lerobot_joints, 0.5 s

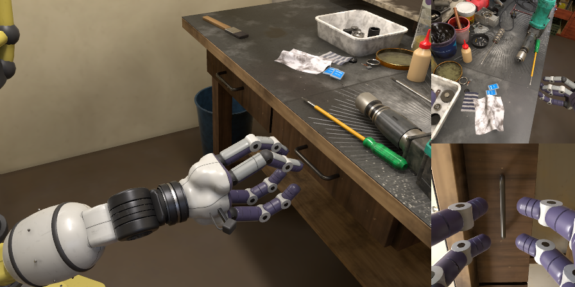R joints 1 -15 -18 109 -154 31 -37, 780 66 40, 85 53 -1, -1 0 -100, 38, tips 30 -32 234, 29 32 234, -29 31 234, -29 -31 234. L joints 74 60 -28 102 -84 81 -87, 763 430 500, 61 -58 -54, -64 -77 10, 202, tips 29 117 235, 29 -117 234, -29 -117 234, -29 117 234. Torso joints 510. Camera 746 -675 619, -13 81 -57, 99 15 -1
{"right_j1.pos": 0.7, "right_j2.pos": -14.7, "right_j3.pos": -17.7, "right_j4.pos": 109.3, "right_j5.pos": -153.9, "right_j6.pos": 30.5, "right_j7.pos": -37.2, "right_grip.pos": 19, "right_thumb_x.pos": 29.7, "right_thumb_y.pos": -32.3, "right_thumb_z.pos": 234.3, "right_index_x.pos": 29.5, "right_index_y.pos": 31.6, "right_index_z.pos": 234.3, "right_middle_x.pos": -29.5, "right_middle_y.pos": 31.2, "right_middle_z.pos": 234.1, "right_ring_x.pos": -29.5, "right_ring_y.pos": -31.4, "right_ring_z.pos": 234.2, "left_j1.pos": 73.5, "left_j2.pos": 60.4, "left_j3.pos": -28.0, "left_j4.pos": 102.5, "left_j5.pos": -84.0, "left_j6.pos": 80.7, "left_j7.pos": -86.9, "left_grip.pos": 100, "left_thumb_x.pos": 29.5, "left_thumb_y.pos": 116.9, "left_thumb_z.pos": 234.5, "left_index_x.pos": 29.5, "left_index_y.pos": -116.9, "left_index_z.pos": 234.5, "left_middle_x.pos": -29.5, "left_middle_y.pos": -116.9, "left_middle_z.pos": 234.5, "left_ring_x.pos": -29.5, "left_ring_y.pos": 116.9, "left_ring_z.pos": 234.5, "t1.pos": 510.2}

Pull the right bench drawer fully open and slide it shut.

{"right_j1.pos": -6.1, "right_j2.pos": -10.5, "right_j3.pos": -18.3, "right_j4.pos": 117.9, "right_j5.pos": -151.4, "right_j6.pos": 31.4, "right_j7.pos": -37.3, "right_grip.pos": 83, "right_thumb_x.pos": 29.7, "right_thumb_y.pos": -100.5, "right_thumb_z.pos": 234.8, "right_index_x.pos": 29.5, "right_index_y.pos": 100.6, "right_index_z.pos": 234.9, "right_middle_x.pos": -29.5, "right_middle_y.pos": 98.9, "right_middle_z.pos": 234.7, "right_ring_x.pos": -29.5, "right_ring_y.pos": -99.0, "right_ring_z.pos": 234.7, "left_j1.pos": 73.6, "left_j2.pos": 60.3, "left_j3.pos": -28.1, "left_j4.pos": 102.5, "left_j5.pos": -84.1, "left_j6.pos": 80.8, "left_j7.pos": -86.8, "left_grip.pos": 100, "left_thumb_x.pos": 29.5, "left_thumb_y.pos": 116.9, "left_thumb_z.pos": 234.5, "left_index_x.pos": 29.5, "left_index_y.pos": -116.9, "left_index_z.pos": 234.5, "left_middle_x.pos": -29.5, "left_middle_y.pos": -116.9, "left_middle_z.pos": 234.5, "left_ring_x.pos": -29.5, "left_ring_y.pos": 116.9, "left_ring_z.pos": 234.5, "t1.pos": 510.2}
